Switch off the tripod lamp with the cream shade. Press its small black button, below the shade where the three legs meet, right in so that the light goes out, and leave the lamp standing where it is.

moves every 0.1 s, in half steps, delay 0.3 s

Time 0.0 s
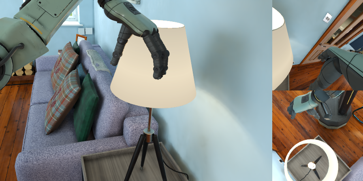C525 R501551394500600500590500456115t519487648i527625649m505626650r484626645e431537342

hold
Rt508504502i500504499m500501500
Rt544531501i502518492m500511498r500505499
Rt569567484i505534480m500527495r498514495
Rt558595460i506539472m500540486r496534482
Rt510600445i505527477m501541476r495534480
Rt477571458m501522485r496527480
Rt477531482m500511490r498511490
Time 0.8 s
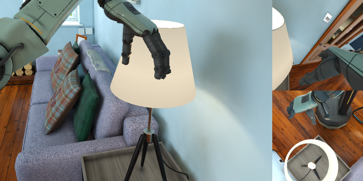C525 R501551394500600500590500456104t567519647i530644640m505640648r483633644e431537342

Rt488508498i501502498m500503498
Rt498493509i501490509m500474517r500485512
Rt490486516i502474521m500405520r504428524
Rt479480518i503472521m501375472r508384488
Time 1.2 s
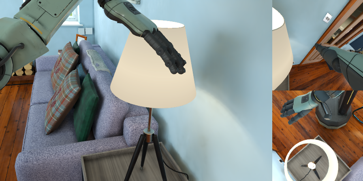C525 R501551394500600500590500456035t574621591i534671618m506679626r478670620e431537342

Rt469481512i501473516m502411430r508402437
Rt473492505m501469438r505456432
Rt483496500
Rt494493495m500500493r500501490
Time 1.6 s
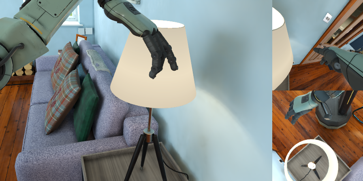C525 R501551394500600500590500456000t569602609i537648637m506579641r482589640e431537342

Rt502491498
R499502503500500496500t500496499
R498504505502498488500t500496500r500500499
R494508511502498480500t499498500
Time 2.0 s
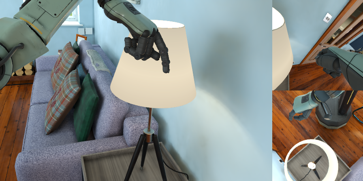C525 R501551394500600500590500456000t542599614i537632645m507548579r487545572e431537342

R493510518505496470500
R490514524505494461500
R488518523505494455500
R486520523506490452500
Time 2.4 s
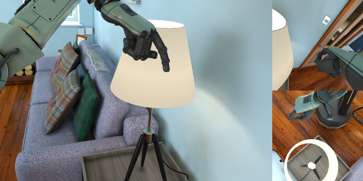C525 R501552396508600501590493457000t542593613i537632645m507548577r487545571e427540341

R487518521506488452500
R485516517508488451500
R485516515508486451500
R483516511507482454500
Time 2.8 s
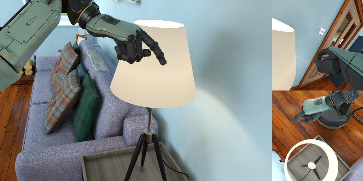C525 R500555402543590507585463462000t541593613i537632645m507548577r487545571e413555334

R484516509507480454500
R483514507507478454500
R483512505505476456500
R482510503504474457500
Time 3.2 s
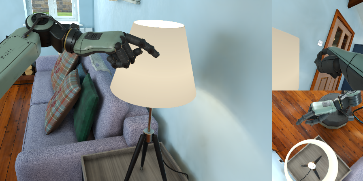C525 R498558405570569518571437468000t541593613i537632645m507548577r487545571e404567323

R481510501504472459500
R482508499503470462500
R482504499500468463500
R482500499499468466500
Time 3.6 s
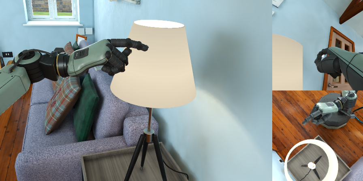C525 R494558407584543534552417478000t541593613i537632645m507548577r487545571e400575310

R483498496496472471500
R486498497495476478500
R490498498496480484500
R493498499497484488500
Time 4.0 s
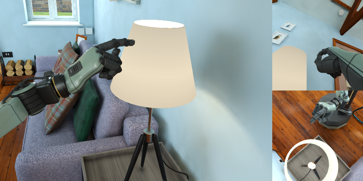C525 R490558408582522553533406488000t541593613i537632645m507548577r487545571e398579299

R493498499499488492500
hold
R499500498499498498500
hold
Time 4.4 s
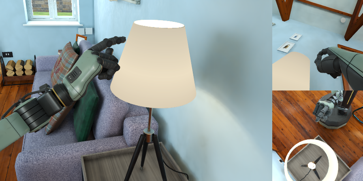C525 R487557408577515562524403495000t541593613i537632645m507548577r487545571e397580296

R500500500
hold
R500502500
R500508500e500510500
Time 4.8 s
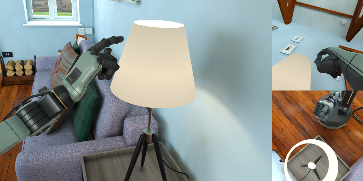C525 R487557408575514564522402496000t541593613i537632645m507548577r487545571e397580295

R500518500e500520500
R500528500e500528500
R500534500e500534500
R500542500e500540500
R500550500e500542500
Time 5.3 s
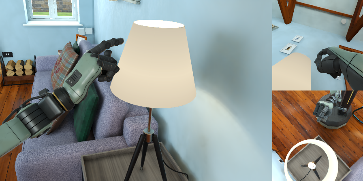C525 R487560408575514564522402496000t541593613i537632645m507548577r487545571e397584295

R500550500e500542500
R500542500e500542500
R500540500e500542500
R499540498e500542500
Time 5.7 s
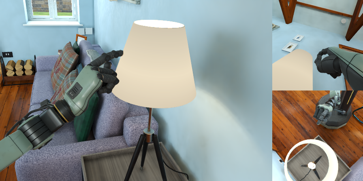C525 R487570408575514564522402496000t541593613i537632645m507548577r487545571e397593295

R499540498e500542500
R500542500e500542500
R500542500e500542500
R500540500e500542500
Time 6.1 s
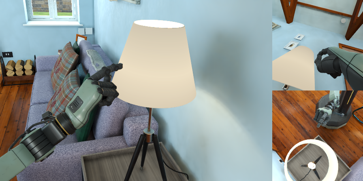C525 R487580408575514564522402496000t541593613i537632645m507548577r487545571e397602295

R500540500e500542500
R500542500e500542500
R500540500e500542500
R500542500e500542500
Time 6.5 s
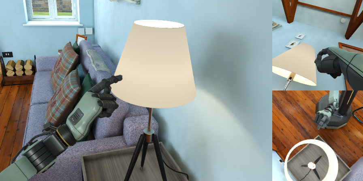C525 R487588408575514564522402496000t541593613i537632645m507548577r487545571e397609295

R500542500e500542500
R499542498e500542500
R499540498e500542500
R500540500e500542500
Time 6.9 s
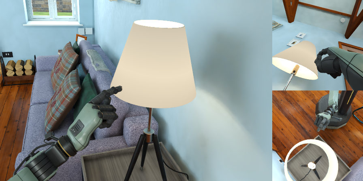C525 R487598408575514564522402496000t541593613i537632645m507548577r487545571e397621295

R500540500e500542500
R500540500e500542500
R500542500e500542500
R500542500e500542500
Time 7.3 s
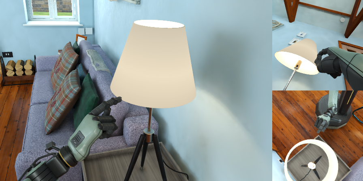C525 R487607408575514564522402496000t541593613i537632645m507548577r487545571e397630295

R500540500e500542500
R500536500e500542500
R500528500e500540500
R500518500e500526500
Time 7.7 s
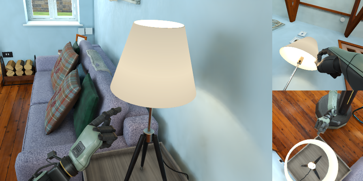C525 R487617408575514564522402496000t541593613i537632645m507548577r487545571e397640295

Re500510500
hold
R499502498
hold
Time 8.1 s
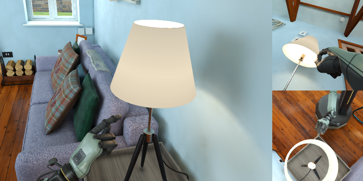C525 R487622408575514564522402496000t541593613i537632645m507548577r487545571e397645295

hold
R502502504
R506502519
R513500540
R523496564
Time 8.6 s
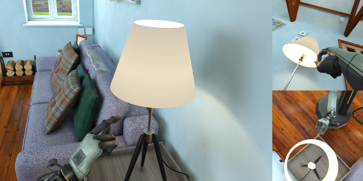C525 R487622408575514564522402496000t541593613i537632645m507548577r487545571e397645295

R530496581
R535492587
R537488587
R537482578
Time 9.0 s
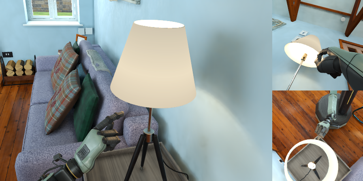C525 R490622416575514564521402496000t541593613i537632645m507548577r487545571e401642302

R536482565
R530484546
R521486528
R510492513
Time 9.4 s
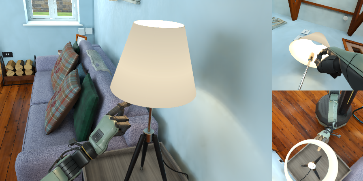C525 R499619437576513564521402495000t541593613i537632645m507548577r487545571e413628325

R503496503
hold
hold
R509496505
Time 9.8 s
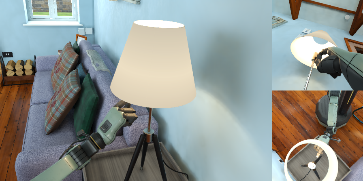C525 R503616442575514564521402496000t541593613i537632645m507548577r487545571e416623329

R517492510
R523488512
R523492512
R521494513
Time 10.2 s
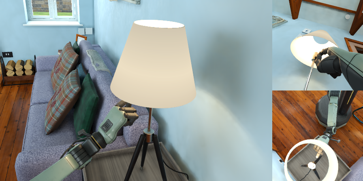C525 R505615444575514564522402496000t541593613i537632645m507548577r487545571e417622331

R516498513501500502500
R513500510
R509500507
R508502503
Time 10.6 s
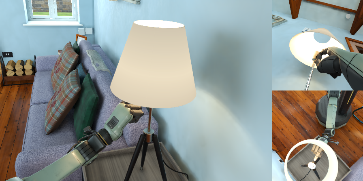C525 R509614446575514564522403495000t541593613i537632645m507548577r487545571e421616335

R508502503
R506500504
hold
Ri500499501
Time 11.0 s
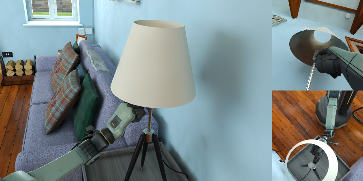C525 R510614447575514564522403495000t541593613i537632645m507548577r487545571e422613337

hold
R500502500
R487504490
R472508479
R460518462
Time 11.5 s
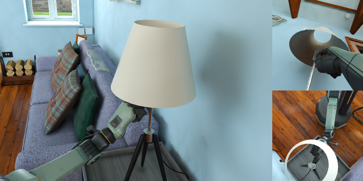C525 R511614447575513564522403495000t541593613i537632645m507548577r487545571e423612338

R452524449
R451530436
R452530427
R453528420
